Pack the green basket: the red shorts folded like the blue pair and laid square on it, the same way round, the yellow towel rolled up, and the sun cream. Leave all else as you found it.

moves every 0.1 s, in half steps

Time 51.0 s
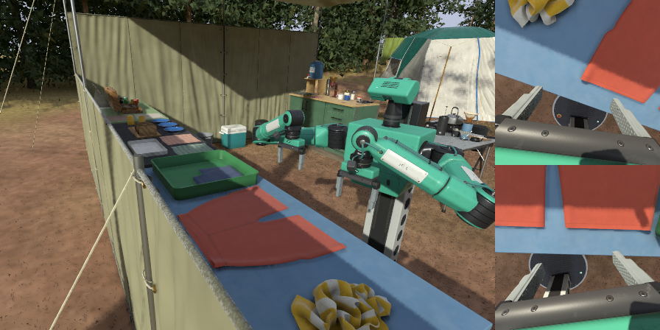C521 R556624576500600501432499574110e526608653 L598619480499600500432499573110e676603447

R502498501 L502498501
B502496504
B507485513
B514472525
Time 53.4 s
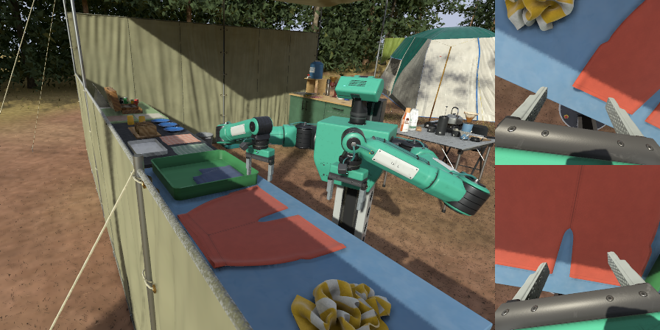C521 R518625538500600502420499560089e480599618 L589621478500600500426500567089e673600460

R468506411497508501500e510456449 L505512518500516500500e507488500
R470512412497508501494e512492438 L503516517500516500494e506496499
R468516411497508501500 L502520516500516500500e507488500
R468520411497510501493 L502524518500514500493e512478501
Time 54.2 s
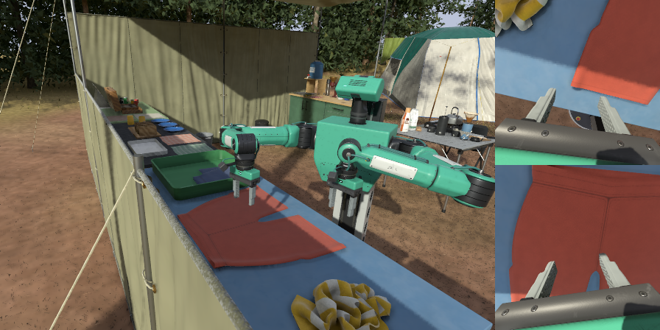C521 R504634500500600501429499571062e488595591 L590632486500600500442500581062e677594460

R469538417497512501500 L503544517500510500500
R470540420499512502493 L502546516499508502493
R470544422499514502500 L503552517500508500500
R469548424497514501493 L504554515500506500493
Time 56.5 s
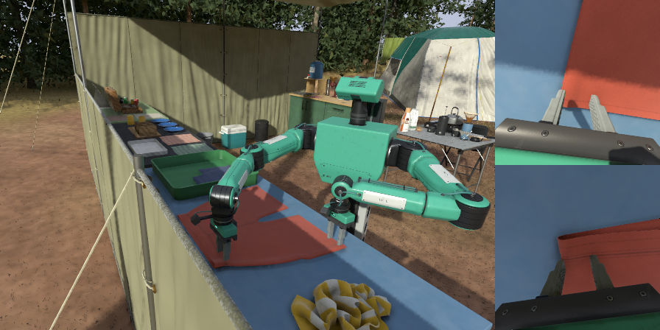C521 R488666465500600500448500586040e513608555 L591666492500600500448500586040e678612460

hold
R503500502
R501508503 L501508503
R501516503 L501516503
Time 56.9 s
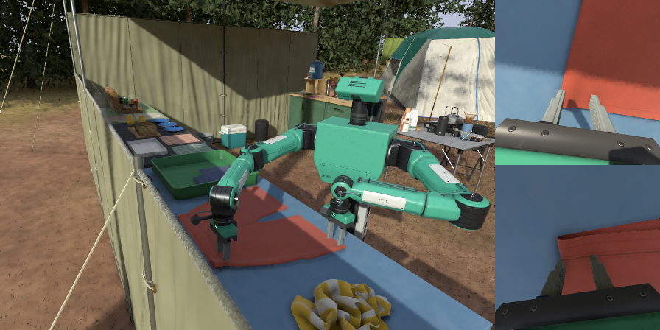C521 R488667465500600500448500586040e513608555 L591667493500600500448500586040e678613460

R499522504498500499500 L501522503
R499522504 L501520503
R499514504 L501514503
R502508501 L502508501
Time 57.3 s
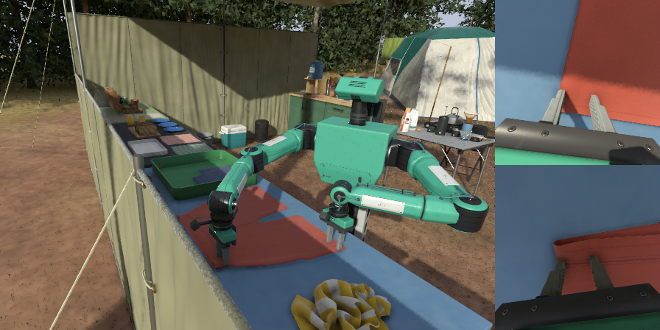C521 R488672465500600500448500586040e513611555 L591671493500600500448500586040e678615460

R503504502 L502504501
R502504504 L502504501
R501506503 L501506503
hold
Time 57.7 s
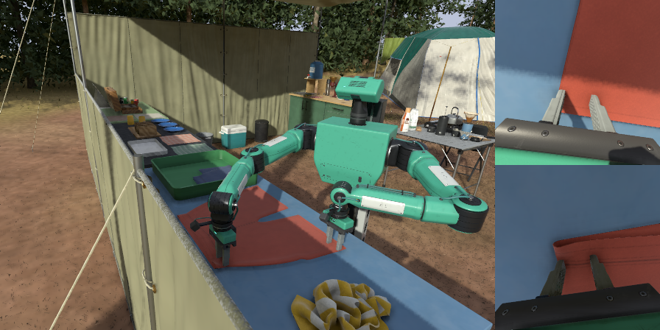C521 R488672465500600500448500585040e514611555 L591672493499600500448500586040e678615460

hold
R502504504500500500493 L502506501499500497494
R501504506 L501504503
R498506506498500499494 L499504504498500499495
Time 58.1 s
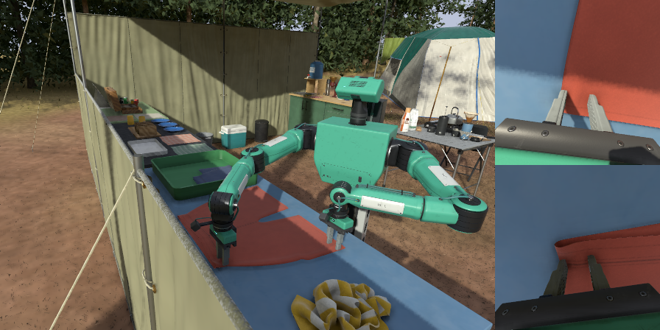C521 R488672465500600500448500585033e514611555 L591672493500600500448500586034e678615460

R498504506 L499504504
R497504508500500500495 L499504504500500500494
L498504506
R497504508500500500495 L498504506499500497496
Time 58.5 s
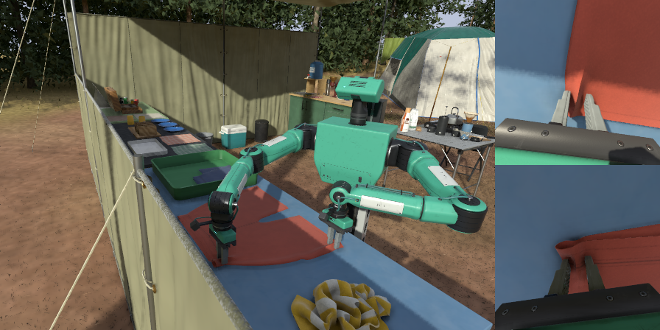C521 R488672466500600499448500585024e513611556 L590672493499600500448500586023e678616460

R496506509 L498504506
R496506509500502500494 L498504506500500500494
R496504509 L498504506
R497506508501500498495 L499504504500500500496
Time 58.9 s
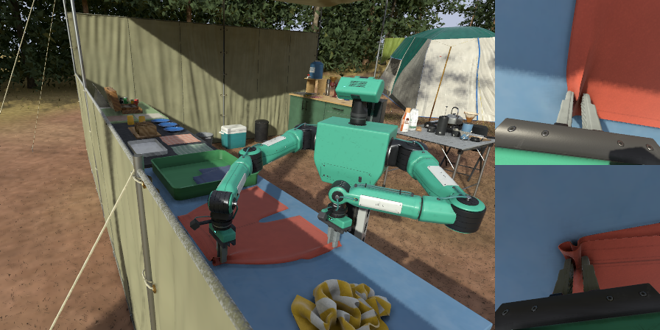C521 R487672467500600499448501586014e511611557 L590672494500600500448500586014e677616460

R497504508 L498504506
R497504508500500500497 L498504506501500498497
R494506508 L497504508
R494506508 L497504508
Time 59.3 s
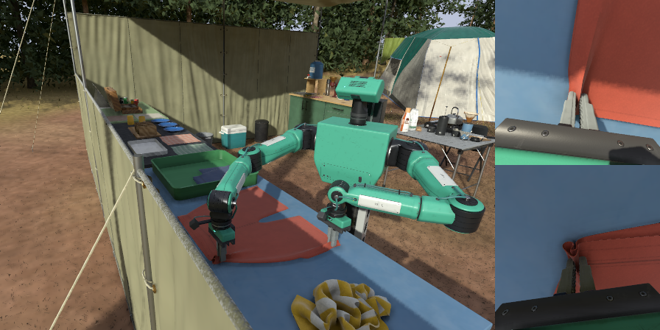C521 R487672467500600499448501585007e510611558 L589672495500600500448500586007e676616460

R496504509 L498504506
R496504509 L498504506
hold
R496506507
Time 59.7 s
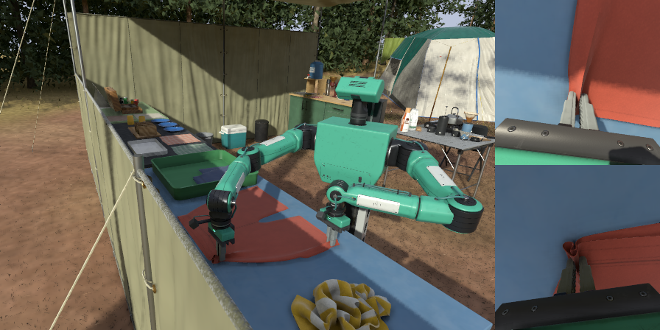C521 R486672468500600499448501585007e509611559 L589672496500600500448500586007e675616461

hold
hold
R496496507 L498488506
R495484511502500501500 L497468512
R493470514 L492446516
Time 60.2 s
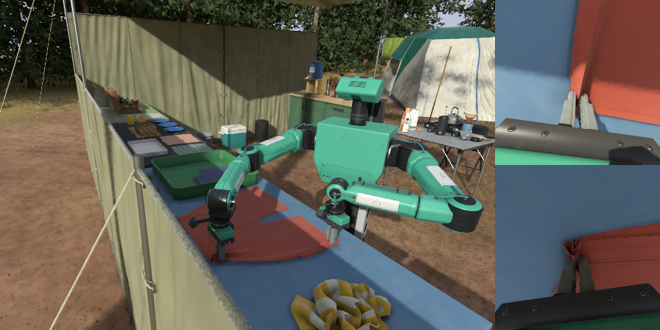C521 R486671469500600500448500585006e509611560 L588669497500600500448500586007e674615460

R493460514502500501500 L488432521
R492456516 L488428526
R491458518 L486430529e467460502
R489462519 L483432532498498499500
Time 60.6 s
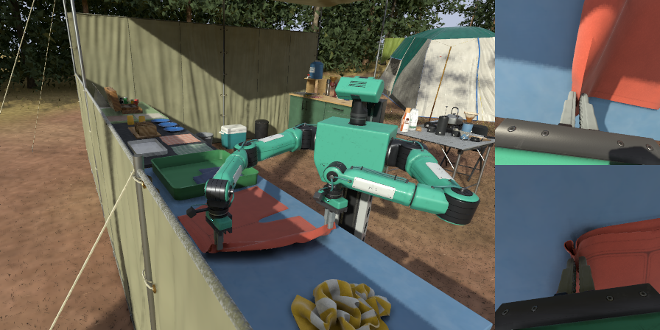C521 R484662472500600500448500585006e505606563 L585655501500600500448500586007e669607460

R490464522 L479434534
R487464523 L477440538500500500500
R487464523 L477440542
R488468526 L477442542
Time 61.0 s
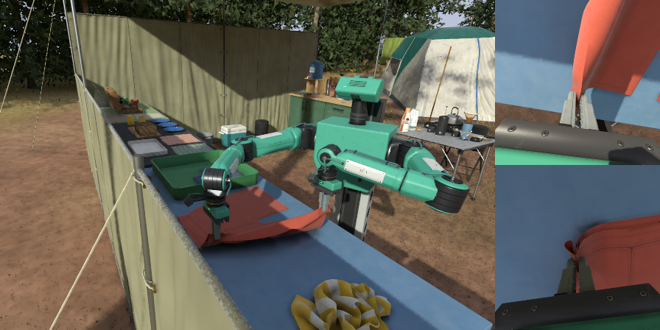C521 R481655476500600500448500585006e501603567 L581641509500600499448501585007e659599462

R488468526 L476446544e455466513
R487468527498502499500 L474446545e456438519
R487470527497500498500 L473448547498500499500e457432522
R486472529495500497500 L472450549496500499500e448446528
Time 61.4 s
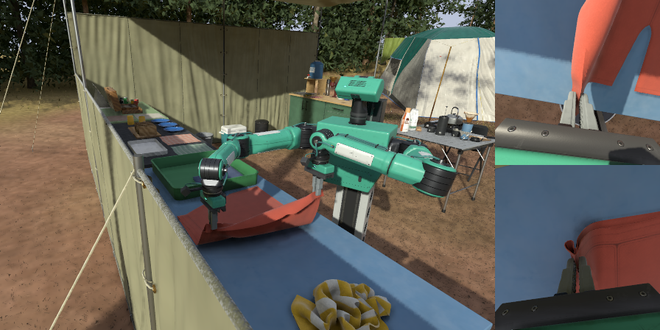C521 R478649482501600499448501586006e497600573 L575629519501600499448501585007e649587466

R484472528492500497500 L471454550495500497500e447456529
R484474528491500496500 L471456550495500497500e448438538
R484476530490500493500 L470458552493500496500e449434543
R486478532490500493500 L469462554492500497500e446452545
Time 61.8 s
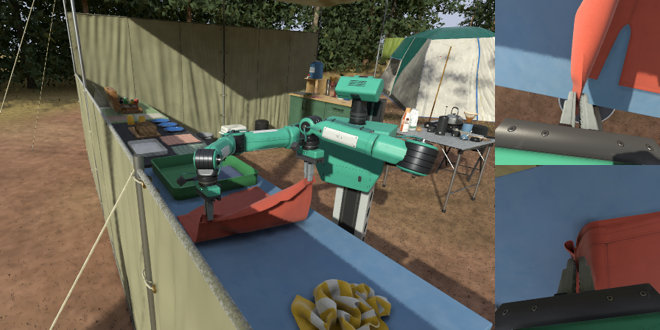C521 R474644488504600493449509585006e492599582 L568620530504600494448507585007e638574475

R483480532490500493500 L467468557494500498500e443468546
R482482531490500493500 L468472558495500497500e447460551
R483484532490500493500 L468472558493500496500e453444560
R483486532490500493500 L468476558492500497500e453452563
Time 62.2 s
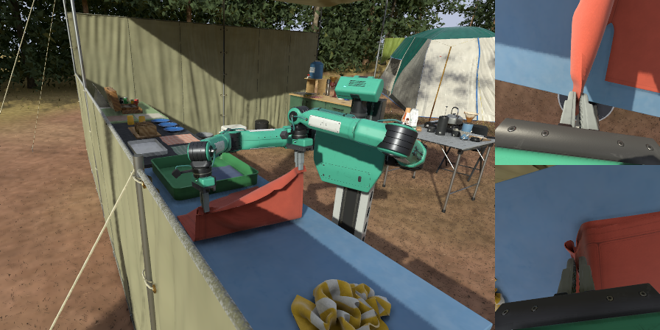C521 R470640495509598485449518584006e487600592 L560614543507599489448513585007e626564487

R483486532489500495500 L468478558492500497500e451472559
R488490526491500496500 L474484545495500497500e459486547
R492492516495500497500 L484490530497500498500
R497494508 L494496513
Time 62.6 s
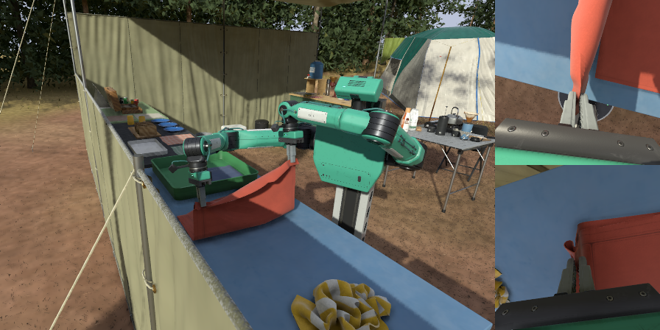C521 R466639500513597479450525583006e484601600 L554611553510598485448518584007e617559497

hold
L503498502
hold
hold
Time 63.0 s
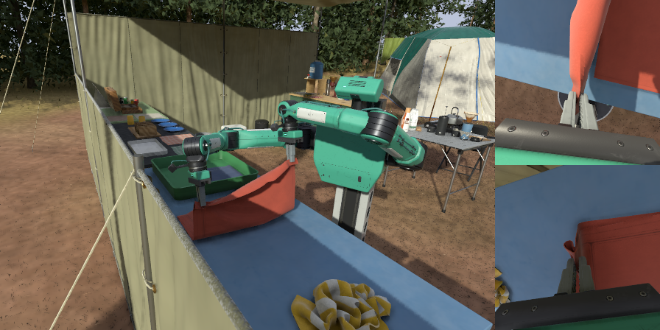C521 R466638501513597479450525583006e484601600 L554611553510598485448518584007e617559498

hold
R503498499 L506498499
R504498498
hold
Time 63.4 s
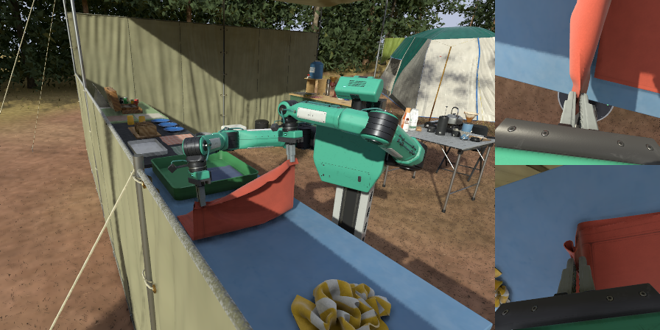C521 R466639500513597479450525583006e484601600 L554611553509598485448518584007e617559498

hold
hold
hold
R503496499 L506498499
